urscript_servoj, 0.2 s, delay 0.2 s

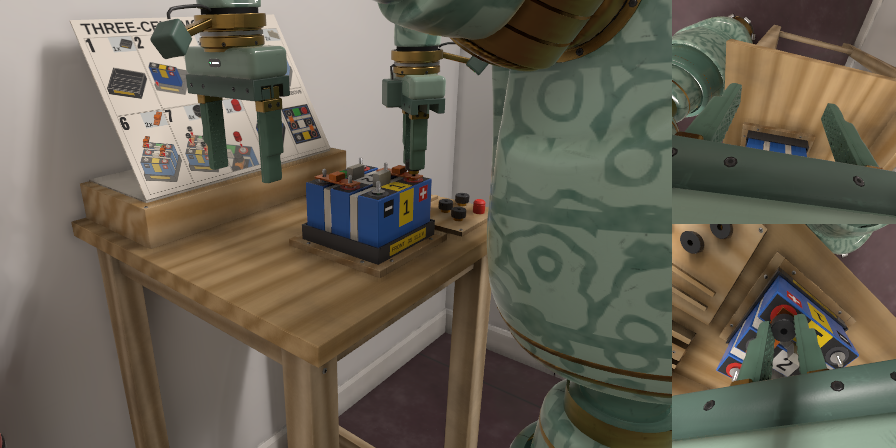R joints 101 20 -97 123 -120 100 20, 331 -37 133, 0 0 -100, -78 62 0, 21. L joints 130 61 -121 133 130 -95 5, 355 255 184, -1 0 -100, 100 0 -1, 80. Torso joints 338. Base. Camera -107 615 336, 63 -69 -36, -74 -67 -2
servoj([1.7672, 0.3496, -1.6985, 2.1490, -2.1027, 1.7442, 0.3562]) # right
rq_move(205) # right
servoj([2.2748, 1.0679, -2.1031, 2.3151, 2.2751, -1.6629, 0.0806]) # left
rq_move(70) # left
set_torso([0.338])
set_base([0.000, 0.000, 0.0000])

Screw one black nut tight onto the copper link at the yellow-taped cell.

servoj([1.6530, 0.3581, -1.5967, 2.1506, -2.2300, 1.8874, 1.2086]) # right
rq_move(254) # right
servoj([2.2745, 1.0689, -2.1034, 2.3148, 2.2746, -1.6630, 0.0796]) # left
set_base([0.000, 0.000, -0.0002])
